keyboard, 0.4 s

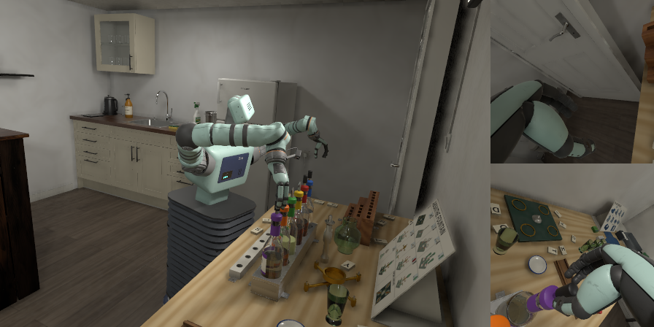R 122 337 866, 0 100 0, 8 0 -100, 29, tips 12 18 104, 18 60 105, 3 61 105. L 436 376 1700, 0 100 0, -88 0 -47, 44, tips 13 -11 105, 18 -68 105, 3 -68 106. Base. Camera 1448, 2 25 97, 100 -6 0

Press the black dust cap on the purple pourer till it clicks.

R> r8 s2 z3
